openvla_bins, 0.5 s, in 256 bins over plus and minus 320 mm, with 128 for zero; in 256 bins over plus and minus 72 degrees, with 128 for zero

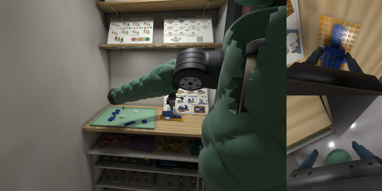R 585 264 860, 11 85 52, 95 7 -32, 110. L 247 152 1241, -1 97 22, -17 22 -96, 75. Base. Camera 472, 0 -98 -22

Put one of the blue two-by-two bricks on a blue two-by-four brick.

128 128 128 128 128 128 255 123 117 123 129 125 127 175 128 128 128
